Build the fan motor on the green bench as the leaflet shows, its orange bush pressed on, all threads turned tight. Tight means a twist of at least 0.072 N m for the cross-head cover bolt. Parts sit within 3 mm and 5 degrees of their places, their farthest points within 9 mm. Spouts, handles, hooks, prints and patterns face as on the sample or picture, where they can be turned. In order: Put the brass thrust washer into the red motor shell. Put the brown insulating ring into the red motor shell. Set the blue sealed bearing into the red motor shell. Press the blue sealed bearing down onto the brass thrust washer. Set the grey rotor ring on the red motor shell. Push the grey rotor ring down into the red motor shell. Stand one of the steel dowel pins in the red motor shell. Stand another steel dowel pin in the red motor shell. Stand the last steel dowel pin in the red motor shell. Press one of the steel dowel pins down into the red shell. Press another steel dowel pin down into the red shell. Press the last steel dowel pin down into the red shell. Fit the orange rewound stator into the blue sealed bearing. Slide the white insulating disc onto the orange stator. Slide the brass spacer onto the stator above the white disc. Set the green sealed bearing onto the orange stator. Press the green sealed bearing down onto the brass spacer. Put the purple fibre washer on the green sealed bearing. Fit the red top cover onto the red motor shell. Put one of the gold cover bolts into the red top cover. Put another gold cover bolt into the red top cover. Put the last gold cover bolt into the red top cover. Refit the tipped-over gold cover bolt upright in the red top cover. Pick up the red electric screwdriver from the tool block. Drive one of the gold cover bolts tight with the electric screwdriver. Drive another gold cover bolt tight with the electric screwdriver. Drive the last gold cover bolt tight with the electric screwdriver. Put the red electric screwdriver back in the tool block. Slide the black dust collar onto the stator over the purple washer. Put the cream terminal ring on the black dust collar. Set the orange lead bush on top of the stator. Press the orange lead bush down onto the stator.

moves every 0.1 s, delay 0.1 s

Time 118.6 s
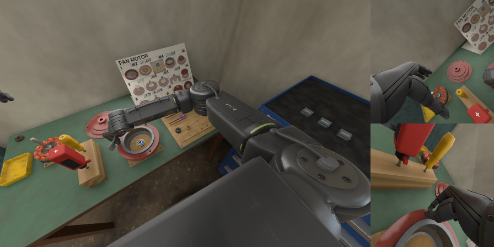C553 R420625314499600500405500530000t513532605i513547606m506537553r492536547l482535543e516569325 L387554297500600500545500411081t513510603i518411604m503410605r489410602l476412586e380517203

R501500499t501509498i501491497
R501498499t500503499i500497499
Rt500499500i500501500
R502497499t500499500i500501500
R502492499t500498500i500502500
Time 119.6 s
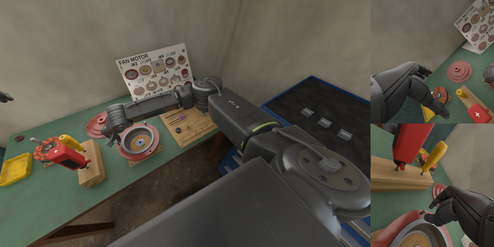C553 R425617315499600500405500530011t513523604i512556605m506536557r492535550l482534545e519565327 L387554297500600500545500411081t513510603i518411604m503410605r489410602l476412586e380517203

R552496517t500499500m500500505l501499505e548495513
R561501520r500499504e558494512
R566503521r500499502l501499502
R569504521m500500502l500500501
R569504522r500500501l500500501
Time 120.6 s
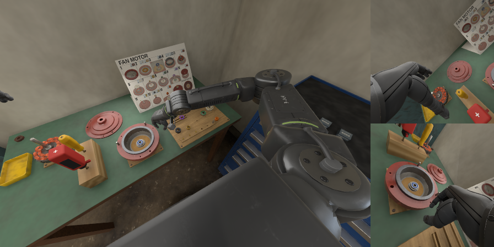C553 R475619332499600500405499530012t513522604i513557605m506536562r492534555l482533550e571560327 L387554297500600500545500411081t513510603i518411604m503410605r489410602l476412586e380517202

R570504522
R569503522
R569503522
R569504523
R569504522
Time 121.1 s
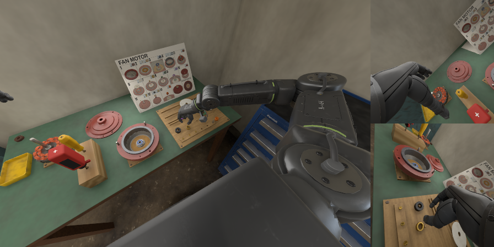C553 R506621343499600500405499530012t513522604i513557605m506536562r492534555l482533550e594556313 L387554297500600500545500411081t513510603i518411604m503410605r489410602l476412586e380517202

R568504522
R566505521
R562507520
R553511517
R543514514
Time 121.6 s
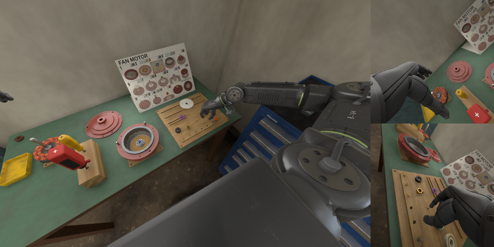C553 R531624351499600500405499530012t513522604i513557605m506536562r492534555l482533550e605554301 L387554297500600500545500411081t513510603i518411604m503410605r489410602l476412586e379517203

R529517509
R518517505
R509512502
hold
hold
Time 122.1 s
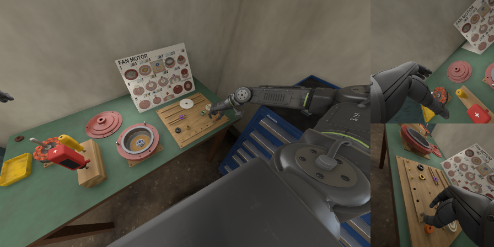C553 R538630353500600500405500530012t513522604i513557605m506536562r492534555l482533550e606554299 L387554297500600500545500411081t513510603i518411604m503410605r489410602l476412586e379517203

R500500499
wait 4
R499499498
hold
hold
R499500499
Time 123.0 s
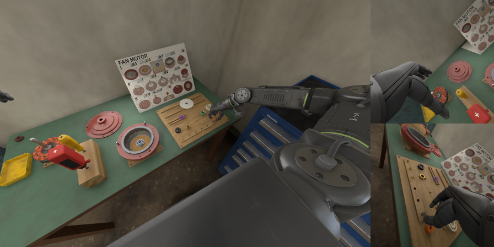C553 R537630353500600500405500530012t513522604i513557605m506536562r492534555l482533550e606554299 L387554297500600500545500411081t513510603i518411604m503410605r489410602l476412586e379517203

hold
hold
R500499499
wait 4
R500506500
R500512500
R500515500
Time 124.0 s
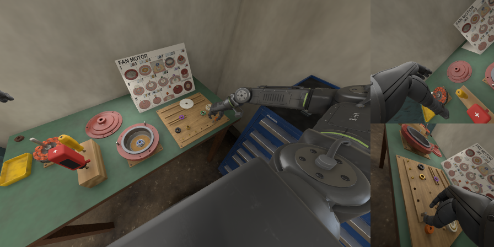C553 R537631354500600500405500530012t513522604i513557605m506536562r492534555l482533550e605554300 L387554297500600500545500411081t513510603i518411604m503410605r489410602l476412586e379517203

R500514500
hold
hold
hold
hold
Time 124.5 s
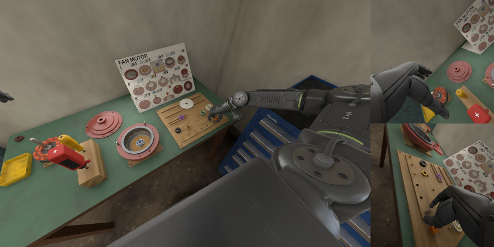C553 R537635354500600500405500530012t513522604i513557605m506536562r492534555l482533550e604555301 L387554297500600500545500411081t513510603i518411604m503410605r489410602l476412586e379517203

Rt500502500i500498500
Rt500504500i500496500
Rt500504500i500496500
Rt500504500i500495500
Rt500504500i501495500
Ri501495500
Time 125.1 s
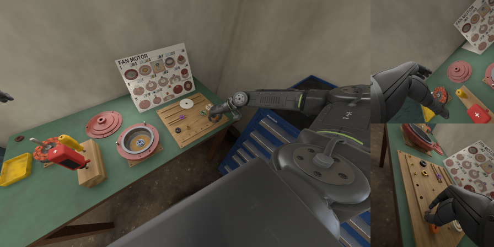C553 R537635354500600500405500530003t513528604i513550605m506536562r492534555l482533550e604555301 L387554297500600500545500411081t513510603i518411604m503410605r489410602l476412586e379517203

Rt500504500i501495500
Ri500495500
hold
Rt500503499i500496498r500500499
R500500499t500506498i501494497m500500498r500500497l500500498
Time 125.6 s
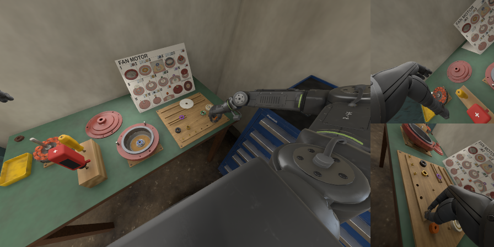C553 R537635354500600500405500530000t513529605i513547606m506536562r492534555l482533550e604555301 L387554297500600500545500411081t513510603i518411604m503410605r489410602l476412586e379517203

Rt500508498i501494498m500500497
Ri501493498
Rt501507498m500500497r500500498l500500498
Rm500500497r500500498
hold
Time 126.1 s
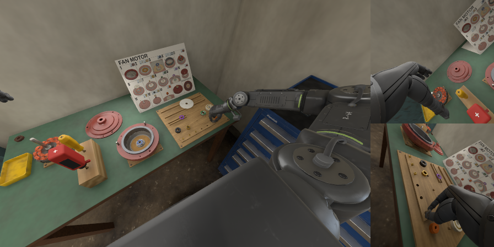C553 R537635354500600500405500530000t512531604i513547606m506536557r492534551l482533547e604555302 L387554297500600500545500411081t513510603i518411604m503410605r489410602l476412586e380517203

Rr499501498l500501498
R500495499m500501499
R500486499
R497475497500499500500
R493465494500498500500
R481464487500496500500
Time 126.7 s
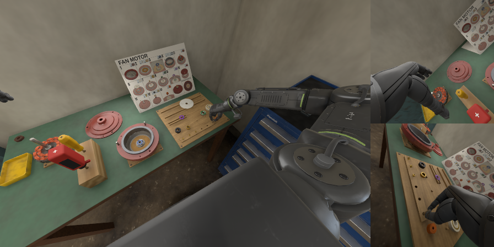C553 R537630353500600500404500530000t512530604i513547606m506537556r491535550l482534545e606554300 L387554297500600500545500411081t513510603i518411604m503410605r489410602l476412586e379517202

R465472478500495500500
R452483470500495500500
R445491466500495500500
R442495464500495500500e481503525
R441497464500494500500e476503529
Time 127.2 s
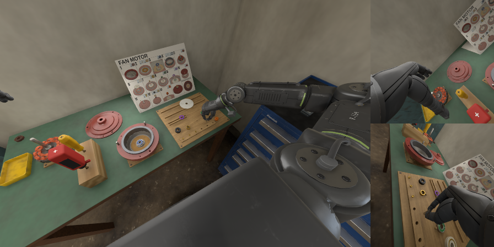C553 R518621342501600500403500523000t512530604i513547606m506537556r491535550l482534545e602554304 L387554297500600500545500411081t513510603i518411604m503410605r489410602l476412586e380517203

R441497463500494501500e469504532
R441497463500494501500
R442497463500495501500
R442498463500495501500
R442497463500495501500
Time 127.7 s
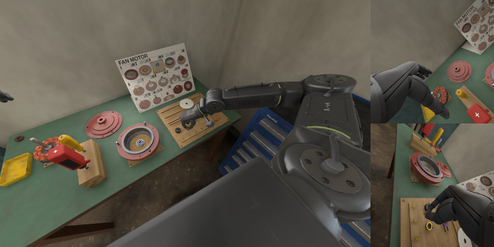C553 R496621329500600500401500515000t512531604i513547606m506537556r491535550l482534545e588557317 L387554297500600500545500411081t513510603i518411604m503410605r489410602l476412586e380517203

R442498464500495500500e446511531
R444498465500495500500e444509528
R448498467500495501500
R453498470500495501500
R459499473500496501500
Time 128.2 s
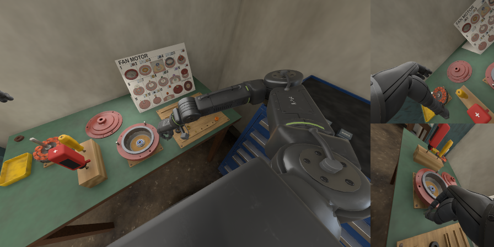C553 R471620314500600500400500507000t512531604i513547606m506537556r491535550l482534545e566561328 L387554297500600500545500411081t513510603i518411604m503410605r489410602l476412586e380517202

R465501478500497501500
R471502481
R477504485
R485506489500499500500
R491506493
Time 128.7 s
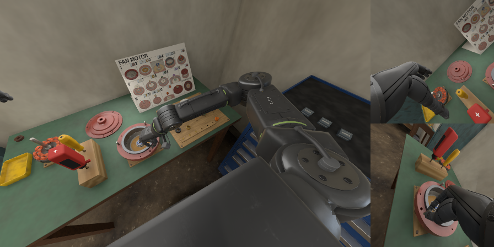C553 R460621307500600500400500505000t512531604i513547606m506537556r491535550l482534545e552566331 L387554297500600500545500411081t513510603i518411604m503410605r489410602l476412586e380517202

hold
hold
hold
R501500499t502507498m500500499
hold
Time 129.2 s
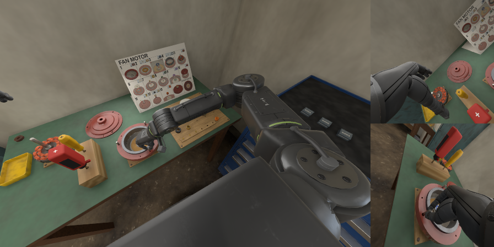C553 R458622306500600500400500504000t512531604i513547606m506537556r491535550l482534545e551566331 L387554297500600500545500411081t513510603i518411604m503410605r489410602l476412586e380517202

hold
hold
hold
R502500500
hold
hold
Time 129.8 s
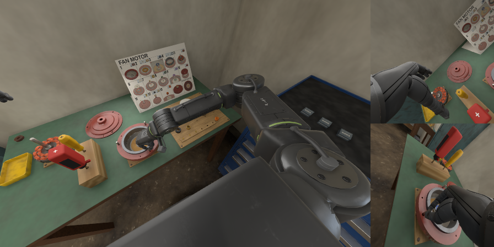C553 R458623306500600500400500504000t513530604i513547606m506537555r491535550l482534545e551566331 L387554297500600500545500411081t513510603i518411604m503410605r489410602l476412586e380517202

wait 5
R501500500
hold
R501501500
R501501499
R501501499
R501502499
hold
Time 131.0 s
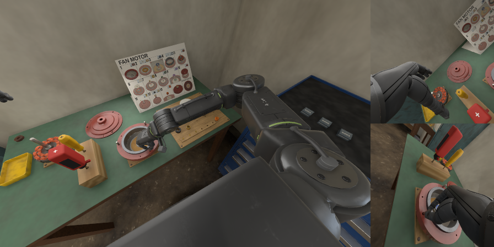C553 R458623306500600500400500504000t513530604i513547606m506537555r491535550l482534545e551567330 L387554297500600500545500411081t513510603i518411604m503410605r489410602l476412586e380517202

R501502499
R501502499
hold
hold
hold
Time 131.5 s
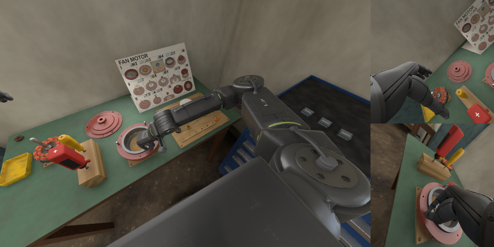C553 R458624306500600500400500504000t513530604i513547606m506537555r491535550l482534545e551567330 L387554297500600500545500411081t513510603i518411604m503410605r489410602l476412586e380517202

R500500500t502510497i502490497r500501499
R500501500t502511496i502489496m500500499r500501498l500501499
R500502500m500500498l500501498
R501503499
R501503499r500501499
R501504500m500501499
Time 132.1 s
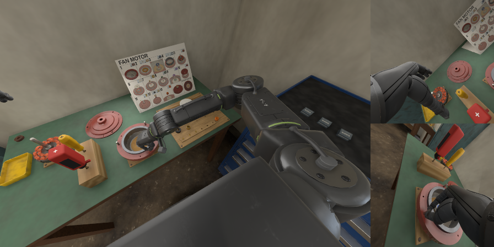C553 R458624306500600500400500504000t513531604i514546606m506537554r491536548l481535543e551568330 L387554297500600500545500411081t513510603i518411604m503410605r489410602l476412586e380517203

hold
R501503500
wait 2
R501500500t501505498i501494498
R501499500t499500500i500499500
R501498500t500499500i500501500
R502497500t500499500i500502500
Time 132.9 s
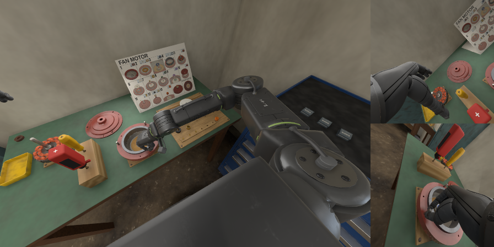C553 R458625306500600500400500504000t513530604i514547606m506538553r491536547l481535543e551568330 L387554297500600500545500411081t513510603i518411604m503410605r489410602l476412586e380517203

R502494500t500498500i500502500
R501490499t500497500i500503500
R501485499t500495500i499506499m500498503r500498502l500499502
R501483499t500497500i499505499m500499503r500499503
R501487499m500499506r500498505l501498505
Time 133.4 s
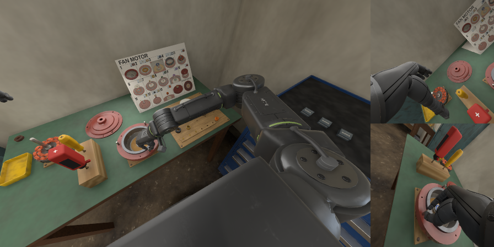C553 R458620306500600500400500504007t513525604i513553605m506537555r492535549l481534545e551566331 L387554297500600500545500411081t513510603i518411604m503410605r489410602l476412586e380517202

Rm500500503r500499503
Rr500500502l500500503
Rm499500502r500500502l500500501
Rl500500502
Ri500499500
Rt499498501i500502501m500500502r500500501
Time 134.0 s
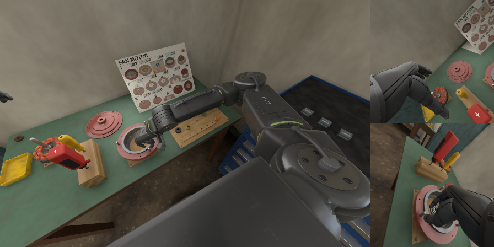C553 R458619306500600500400500504008t513525604i513555605m505536560r492534554l482533550e551565331 L387554297500600500545500411081t513510603i518411604m503410605r489410602l476412586e380517202

Rt499485503i499517501m500501508r500500505
Rt498465498i500534496m498520530r499505523l501498511
Rt500453488i501544489m498555535r497536542l498516534
Rt499459483i503536487m497569522r496564534l494551534
Rt500475486i505524487m500553504r497566514l490571510
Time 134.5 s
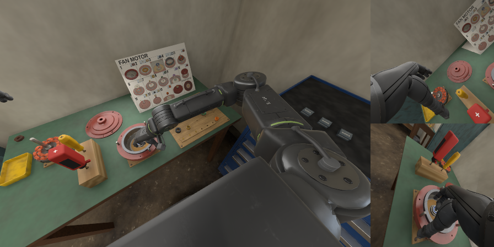C553 R458619306500600500400500504081t512480598i514598598m503581599r488563596l480546583e551565331 L387554297500600500545500411081t513510603i518411604m503410605r489410602l476412586e380517202

Rt501489491i504512492m501526494r501544495l494556490
Rm501511495r502521491l499527484
Rr502510494l501509491
R500499501500504501500l500505495
R499499505500511501500e498501500
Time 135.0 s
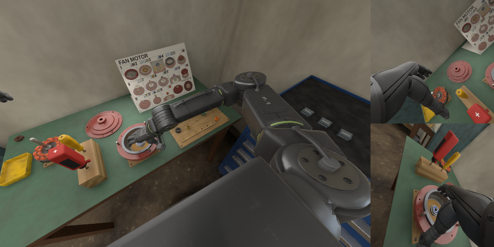C553 R458619306500600500400500506081t513469589i517610590m503610591r490611588l474605571e551565331 L387554297500600500545500411081t513510603i518411604m503410605r489410602l476412586e380517202

R498500508501518501500
R497500509501521501500
R496500510501522501500
R496500510501522501500
R496500510501523501500
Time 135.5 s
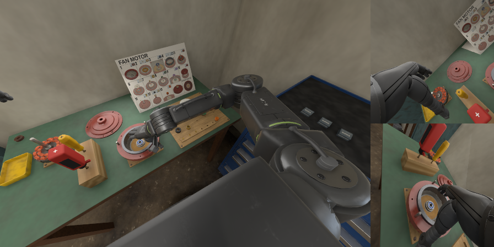C553 R456619310499600501406499535081t513469589i517610590m503611591r490611588l474604571e549568331 L387554297500600500545500411081t513510603i518411604m503410605r489410602l476412586e380517202

R496500510501523501500
R497500510501523501500e486505499
R497500510501523501500e484497501
R497500510501522501500e481491502
R496501511501522501500e480488503
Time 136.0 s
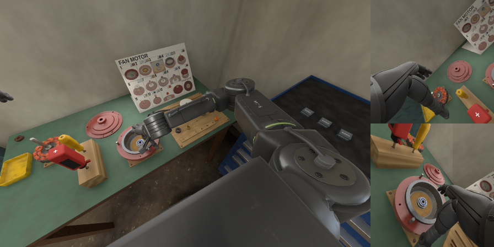C553 R454619315499600502423498564081t513469589i517610590m503611591r490611588l474604571e543569330 L387554297500600500545500411081t513510603i518411604m503410605r489410602l476412586e380517202

R496501511501522501500e478487502
R497501510501523501500e476483502
R497501510501523500500e471474502
R497501509501523500500e468463502
R496501510501522501500e465459499
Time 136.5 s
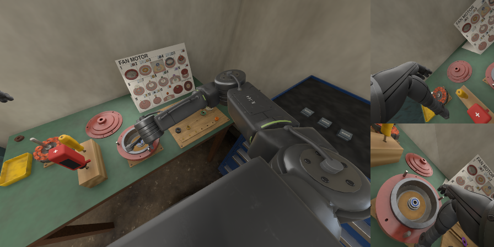C553 R452620319499600503445497583081t513469589i517610590m503611591r490611588l474604571e533560331 L387554297500600500545500411081t513510603i518411604m503410605r489410602l476412586e380517202

R497501511501522501500e465458497
R497502511501523501500e465461493
R498503511501523500500e465467490
R498504510501521500500e468475489
R498506508501518500500e475487491
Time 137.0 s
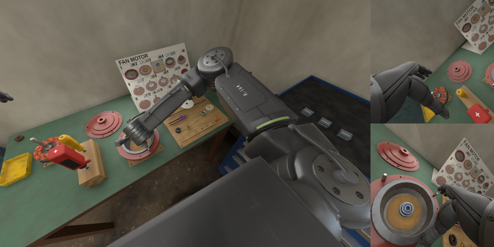C553 R451621323499600505474495596081t513469589i517610590m503611591r490611588l474604571e519545329 L387554297500600500545500411081t513510603i518411604m503410605r489410602l476412586e380517202

R499506506501512501500e482494493
R500504503
R501502501500503500500
R501500500500501500500
hold
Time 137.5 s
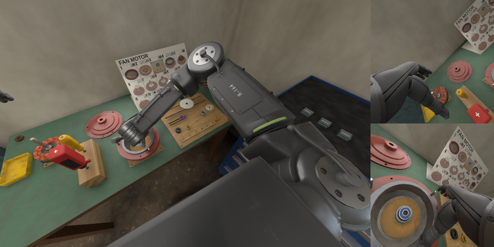C553 R450624325499600505485495599081t513469589i517610590m503611591r490611588l474604571e515544327 L387554297500600500545500411081t513510603i518411604m503410605r489410602l476412586e380517202

R501499499
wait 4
R501504501e498499499
R501509502e495501498
R501511501e493499497
R501509501e493499497
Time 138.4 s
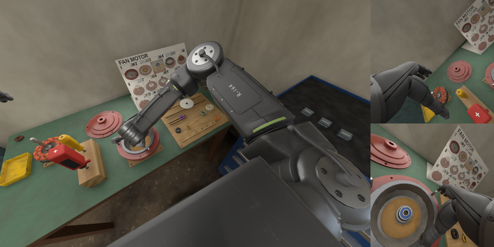C553 R450625325499600505485495599081t513469589i517610590m503611591r490611588l474604571e513543327 L387554297500600500545500411081t513510603i518411604m503410605r489410602l476412586e380517202

R501506500e494497497
Re498498499
hold
hold
Ri500498501
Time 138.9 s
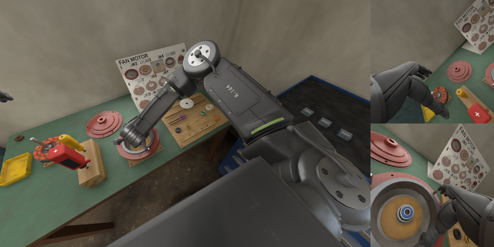C553 R450627326499600506485494599081t513469589i517611589m503611591r490611588l474604571e512543326 L387554297500600500545500411081t513510603i518411604m503410605r489410602l476412586e380517203

hold
R502502499
R502503498i501498502
R502505497
R502506497
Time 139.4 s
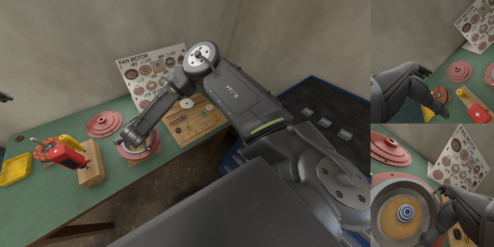C553 R450628325499600506485494599081t513469589i518613588m503611591r490611588l474604571e512543326 L387554297500600500545500411081t513510603i518411604m503410605r489410602l476412586e380517203

R502507497i500495504
R502507498
Ri500492506
hold
Ri500490507
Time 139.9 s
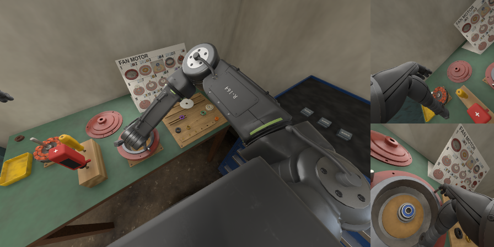C553 R450628325498600507485493599081t513469588i518615586m503611591r490611588l474605571e511544326 L387554297500600500545500411081t513510603i518411604m503410605r489410602l476412586e380517203

Ri500489508
Ri500488509
Rt499500501i500487509
R502506498i500486509
R502507498498499499500
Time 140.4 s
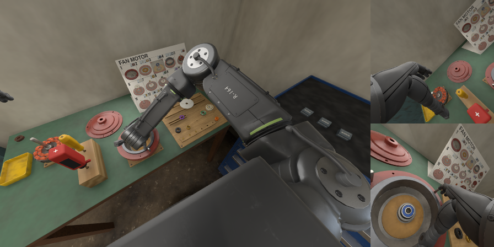C553 R450628325498600507485493599081t513468589i518612587m503611591r490611588l474605571e511544326 L387554297500600500545500411081t513510603i518411604m503410605r489410602l476412586e380517203

R502508498497499499500t498501500i500486509
Rt499501500i500486509
R502509499497500499500
Ri500486510
R502509499i500485510
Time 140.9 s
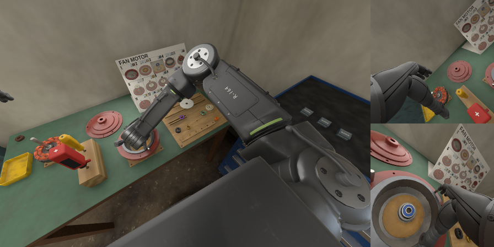C553 R450629326498600507485493599081t513469588i517612588m503611591r490611588l474605571e511544327 L387554297500600500545500411081t513510603i518411604m503410605r489410602l476412586e380517203

hold
Ri501484510
hold
Ri501483511
Rt499501502
Ri501483511
R502510499496500499500i501482511
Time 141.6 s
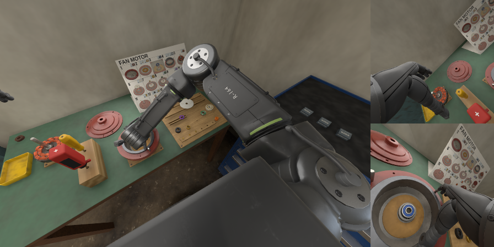C553 R450629326498600507485493599081t512469589i517611589m503611591r490611588l474605571e511544327 L387554297500600500545500411081t513510603i518411604m503410605r489410602l476412586e380517204

R502511499495500499500t500501501
R502512499494500499500
R502513499494500498500
R502513499494500498500i501481511
R502514499
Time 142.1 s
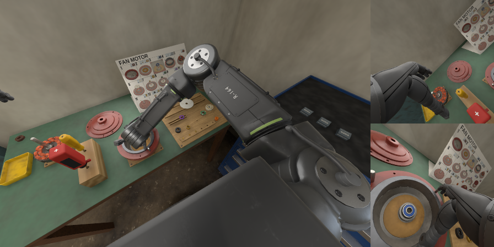C553 R450629326498600505485495599081t512469589i518612588m503611591r490611588l474605571e511545327 L387554298500600500545500411081t513510603i518411604m503410605r489410602l476412586e380517204

hold
Ri500479512
Rt501501501i500478512
Rt502501501
Ri500477512
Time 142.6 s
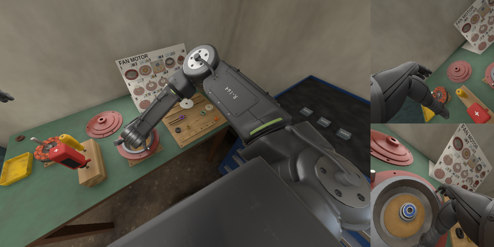C553 R449629326498600505484495599081t512469588i518613588m503611591r490611588l474605571e511545327 L387554298500600500545500411081t513510603i518411604m503410605r489410602l476412586e380517204

hold
Rt502501502i500476512
hold
R503513498494500498500
R503514498493501498500t503501502i500476512
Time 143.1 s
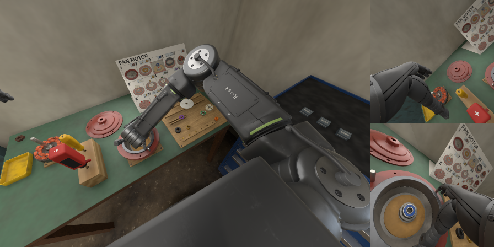C553 R449629326498600504484496599081t512469589i518611588m503611591r490611588l474605571e511545327 L387554298500600500545500411081t513510603i518411604m503410605r489410602l476412586e380517204

R503515498493501498500
R503516499493501498500i500476513
Rt503501501
R503517499i499475514
Ri499474514
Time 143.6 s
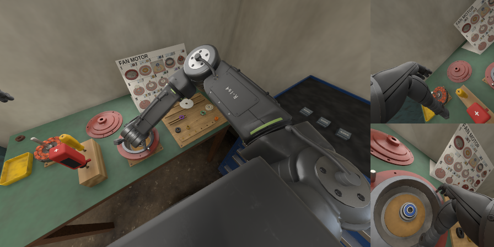C553 R449629326498600503484497599081t512469589i518612588m503611591r490611588l474605571e512545328 L387554298500600500545500411081t513510603i518411604m503410605r489410602l476412586e379517204

R503516499
Rt504501501
hold
Ri499473514
hold
